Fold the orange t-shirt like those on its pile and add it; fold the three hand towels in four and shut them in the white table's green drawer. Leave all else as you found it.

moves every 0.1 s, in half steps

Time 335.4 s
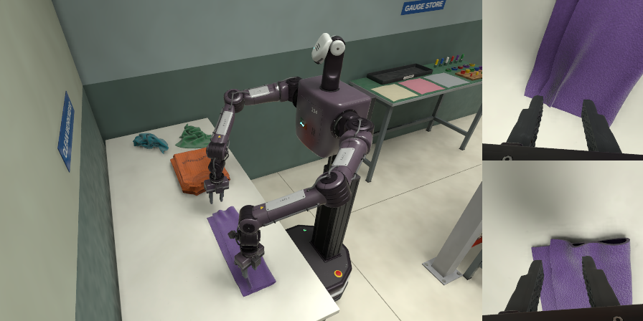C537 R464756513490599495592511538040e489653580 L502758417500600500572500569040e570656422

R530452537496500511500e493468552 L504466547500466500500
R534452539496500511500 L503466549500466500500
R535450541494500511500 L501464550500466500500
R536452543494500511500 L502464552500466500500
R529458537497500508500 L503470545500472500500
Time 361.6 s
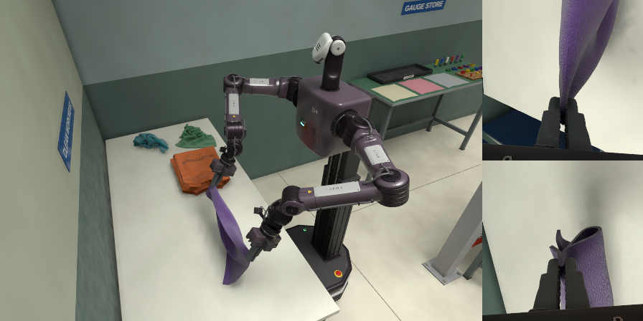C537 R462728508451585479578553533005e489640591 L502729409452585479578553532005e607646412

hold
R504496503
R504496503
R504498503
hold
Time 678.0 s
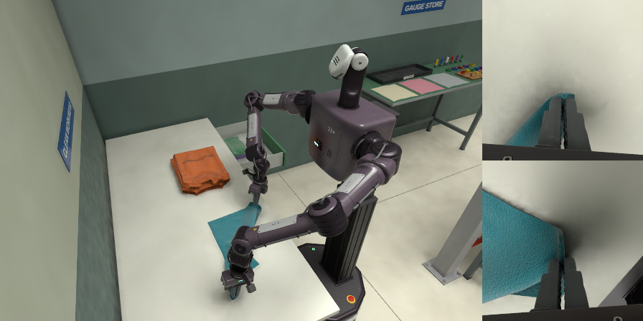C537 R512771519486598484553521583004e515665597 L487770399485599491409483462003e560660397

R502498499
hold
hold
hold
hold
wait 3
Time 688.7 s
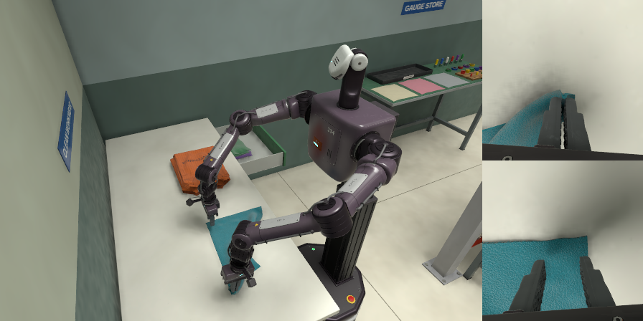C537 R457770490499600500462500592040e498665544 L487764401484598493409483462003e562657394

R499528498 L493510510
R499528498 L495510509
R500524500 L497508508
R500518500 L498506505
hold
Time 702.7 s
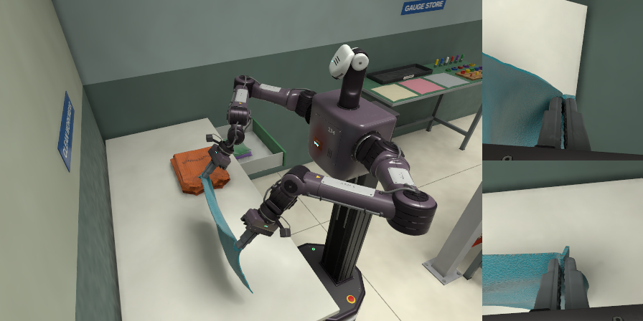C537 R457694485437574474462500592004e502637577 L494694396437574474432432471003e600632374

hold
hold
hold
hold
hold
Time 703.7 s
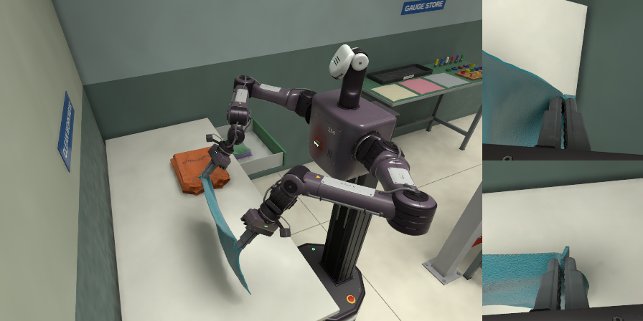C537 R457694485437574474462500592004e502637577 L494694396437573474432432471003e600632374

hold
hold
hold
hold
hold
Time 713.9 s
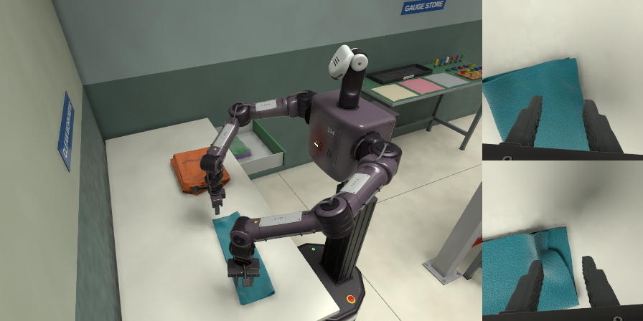C537 R465757499497600508477492597040e497659555 L497758404500600500400500503042e563655392

R511470528492508497500 L510474546500530500500
R512470530494508496500 L509474551500530500503
R513468532495508498500 L508474556500530500500
R513468532495508498500 L508474554500528500500
R512474525495506498500e506484532 L508478545500522500500
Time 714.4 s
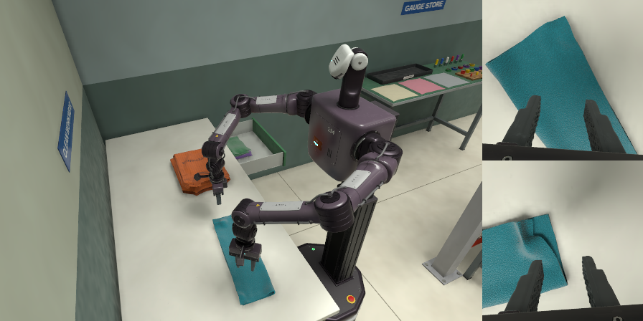C537 R468749507499600502485498599040e499655569 L499751418500600500405500531045e562650393

R508482518497504499500e505482520 L506484532500516500500
R504490509e502492504 L505490515502508499500
Re497496495
R504500500 L502502499500500500500
R504496498500500500500
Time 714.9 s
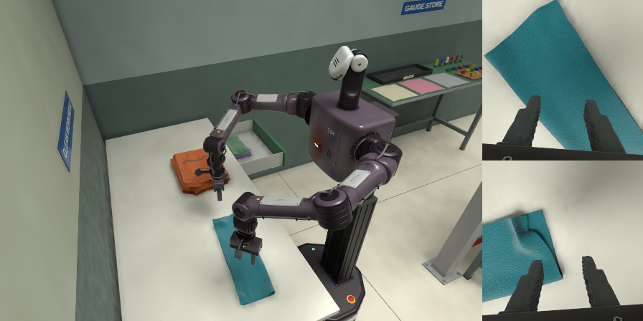C537 R468747510500600501487499599040e499653572 L499749422500600500407500538045e561650394

L503496501
L506500504500502500500
L502504514500508500500
R503500501 L498508528500514500500
L492516544500522500500
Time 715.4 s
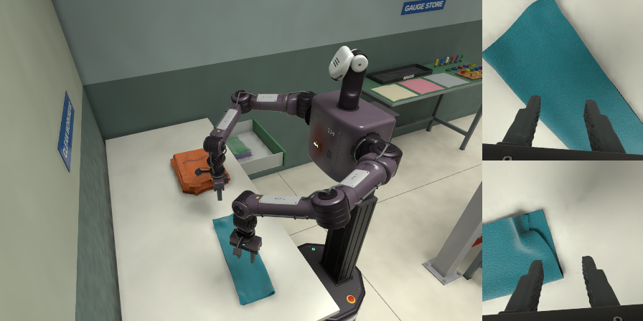C537 R469746510500600500487500599040e499653572 L499750426500600500410500543045e560650395

L491520557500528500500
L490520560500532500500
L491520557500532500500
L493520552500532500500
L493520547501532502500
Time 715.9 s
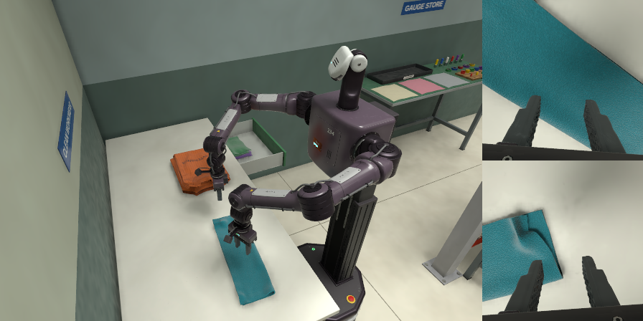C537 R468746510500600500487500599040e499653572 L496756441501600500426501568045e552653405

L495522540501532502500
L497522532500532500500
L497520526500532500500
L499524521501532502500
L500546520501530502500
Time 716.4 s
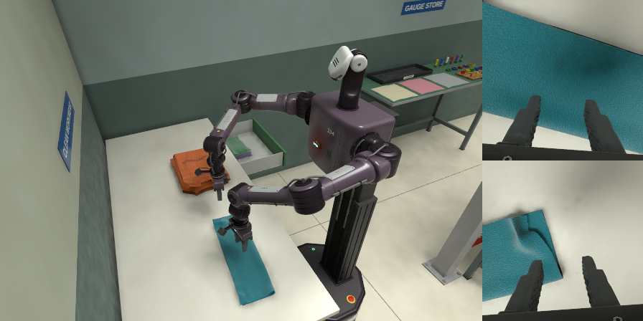C537 R468746510500600500487500599040e499653572 L494762450500600500451500587045e548656413

L500564518500528500500
L500560513500522500500
L501544506501514502500
L503522501501508502500
hold
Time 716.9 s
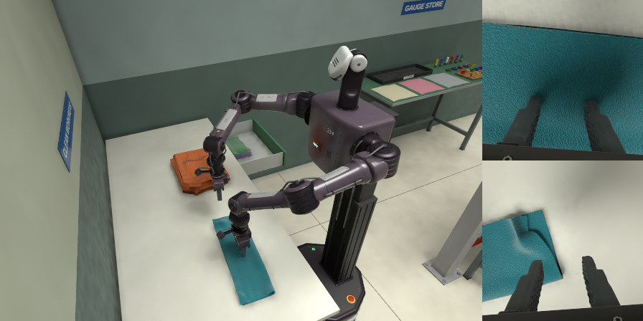C537 R468746510500600500487500599040e499653572 L494776453500600500467500594045e546663420

hold
hold
hold
hold
L503498496
L502498495
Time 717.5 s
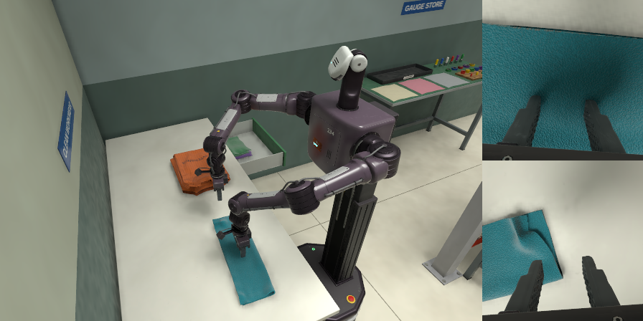C537 R468746510500600500487500599040e499653572 L493776453500600500467500594045e546663420

hold
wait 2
L502500499
L504504500
L504506500
L504504498
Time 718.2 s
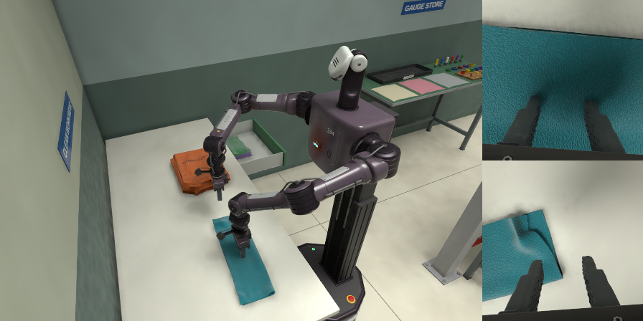C537 R468746510500600500487500599040e499653572 L493776453500600500467500594045e546664420

L504504498
L504504498
hold
L504504498
hold
hold
L504504498500500500492
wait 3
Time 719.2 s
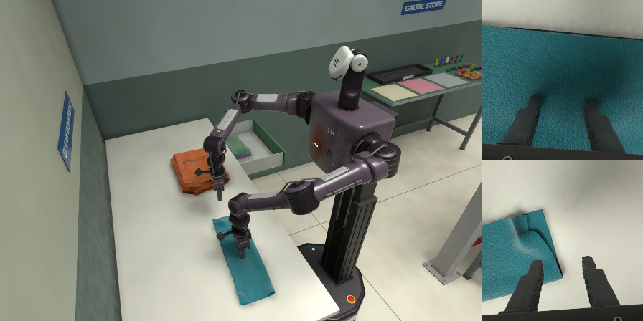C537 R468746510500600500487500599040e499653572 L493777453500600500467500594045e546664421

hold
hold
L504506498500500500492
hold
L504504500500498500497
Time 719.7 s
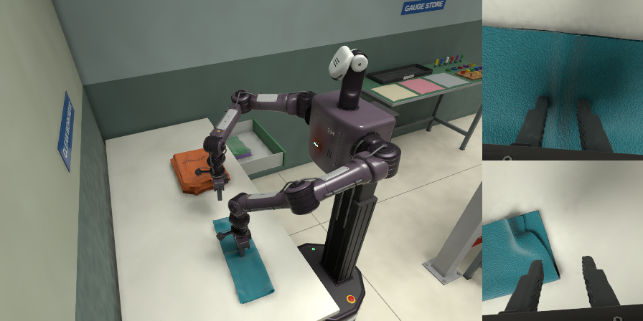C537 R469746510500600500487500599040e499653572 L493777453500600500467500594030e546664421

hold
L504506498500500500492
hold
L505504497500500500497
hold
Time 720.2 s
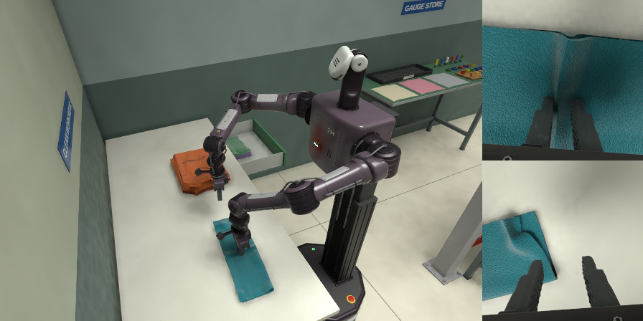C537 R468746510500600500487500599040e499653572 L493777453500600501467499594018e546664421

L505506497500500500492
hold
L505504497497500499495
hold
L505506497500500500500
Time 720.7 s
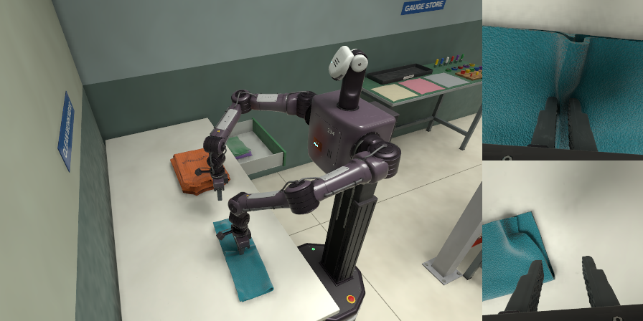C537 R468746510500600500487500599040e499653572 L493777453500600500467500594011e546664421

hold
L505504497500500500496
hold
hold
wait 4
R513496499493502499500 L506488499
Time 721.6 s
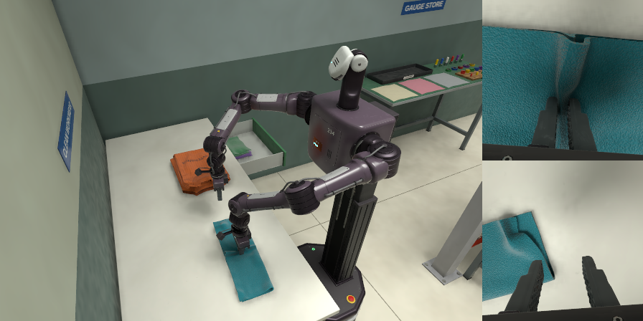C537 R468746510500600500487500599040e499653572 L493777453500600500467500594010e546664420

R525492497487506500500 L506468499
R537490498480508500500 L504446498499498498497
R546488498477508502500 L503428501499498498497
R548490499477508502500 L504420500500500500497
R546492498476508500500 L504420500500500500497
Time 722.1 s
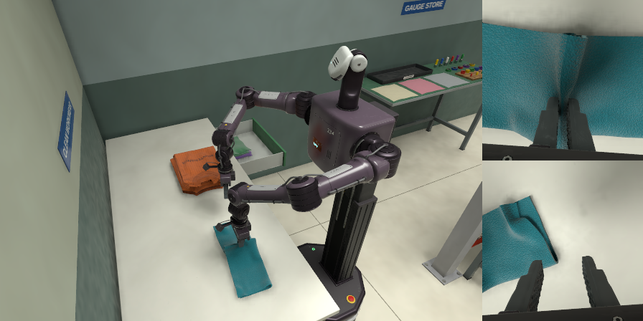C537 R478744510498598482493518598040e506654587 L493761453500600500467500594008e547655415

R542494496478508499500 L503420496500504500497
R540498497478508501500 L503420496498510501500
R539498497478508501500 L505422496498512501500
R539496497480506500500 L509422496498512501500
R539496497480506500500 L509420496497512504500e511448490
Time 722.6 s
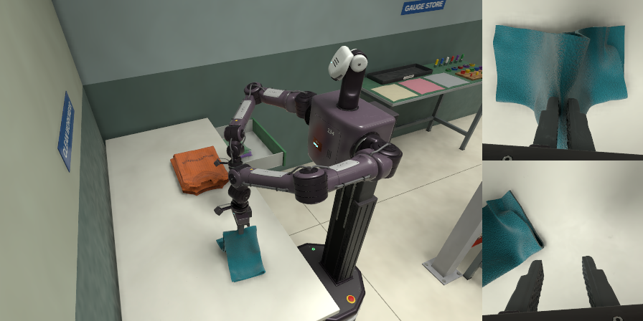C537 R488744509496593463500537593040e516655601 L494740452499600499474501597008e549642411

R539498497480508500500 L510422493497512504500
R539498499480508500500 L512424492499514503500e514448493
R539498499480506500500 L513424490497516504500e517438499
R537498498480506500500 L517432485495522504500e522440496
R535498499480506500500 L521442484495530504500
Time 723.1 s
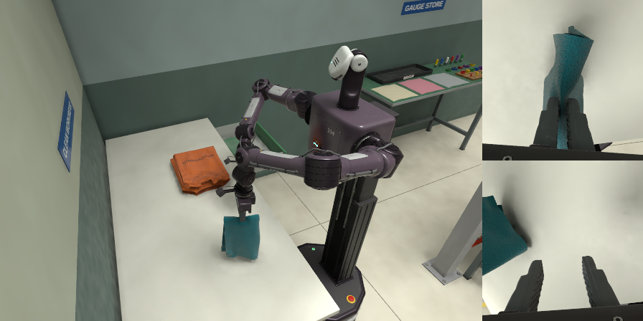C537 R497743509493585448506552585040e527655611 L496721450495600496486503599008e555625407

R532500498483506501500 L527448477494532505500
R532502498483506501500 L532448469494532507500
R534502497482506500500 L540450463494534507500
R532502498482506500500 L545452459494534507500
R533504500483506501500 L547454458494532507497
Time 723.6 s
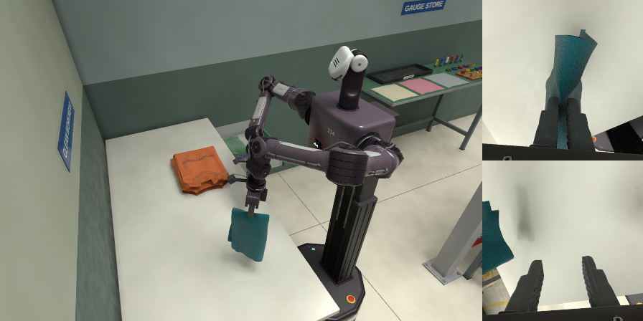C537 R506744508489574434511567574040e535653616 L506706441486599494519509598008e568616397

R531504501483506501500 L547458458494530507500
R524502500487504500500 L541468465494524505500
R518500500491504500500 L530478475495518504500
R509500500 L514488487
L505496496
